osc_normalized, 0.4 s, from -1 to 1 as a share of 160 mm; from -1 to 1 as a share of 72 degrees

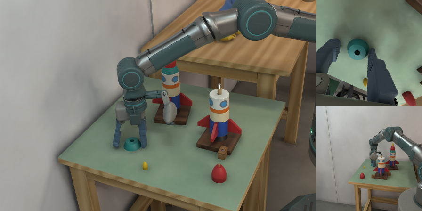R 659 378 12, -3 -1 -100, -94 -34 4, 70. Base. Camera 151 1320 823, 36 -77 -54, -92 -38 -7

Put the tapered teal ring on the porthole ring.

[0.012, 0.003, -0.013, 0.000, 0.000, 0.000, -0.09, 0.000, 0.000, 0.000]
